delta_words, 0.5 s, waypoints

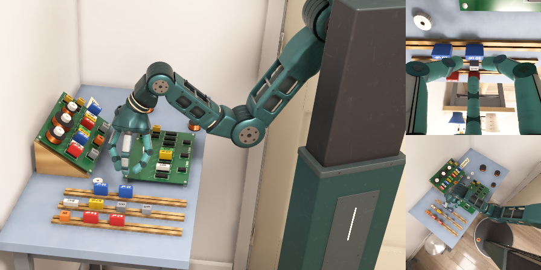R -127 868 1248, -5 92 -40, 84 -18 -52, 29, tips 0 -26 152, 19 11 151, -18 11 151. Base. Camera 949, 4 52 85, 100 -7 0

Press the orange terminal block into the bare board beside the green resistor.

R left 131 down 17 near 129 tipaway 2 tipleft 3 open 4t500501501i502502501m497502501
